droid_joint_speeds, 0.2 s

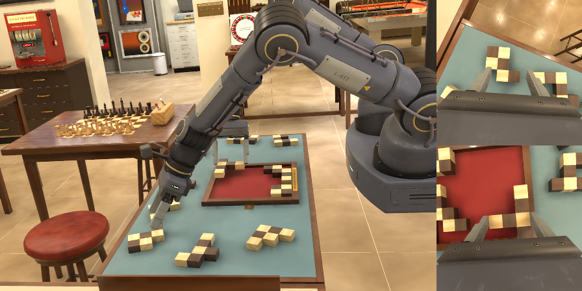R joints -3 51 -10 92 27 41 65, 515 -113 52, 1 49 -87, 100 -1 1, 82. L joints 7 55 9 85 95 -30 81, 656 236 58, 51 16 -84, 30 -95 0, 69. Torso joints 540. Base. Camera 325 1136 550, 17 -93 -33, -99 -14 -10

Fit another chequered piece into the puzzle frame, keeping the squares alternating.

[0.03, 0.04, 0.01, 0.00, 0.01, -0.04, -0.03, 0.34, 0.00, 0.00, 0.00, 0.00, 0.00, 0.00, 0.00, 0.37, 0.000, 0.000, 0.000, 0.00]
